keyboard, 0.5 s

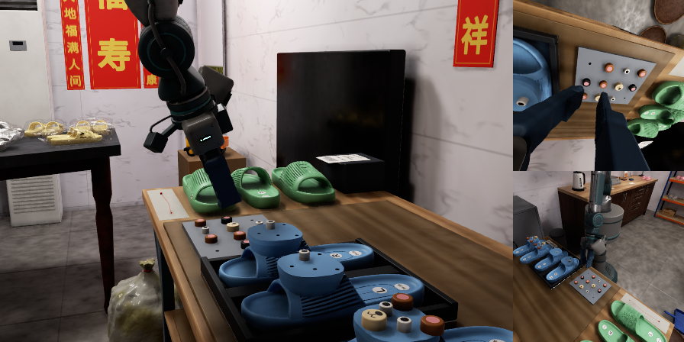R -51 207 791, 29 91 31, -27 -24 93, 25. Camera 322, 0 22 98, 100 0 0

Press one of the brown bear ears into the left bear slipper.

> a24 f43 w32 i1 q6 l9
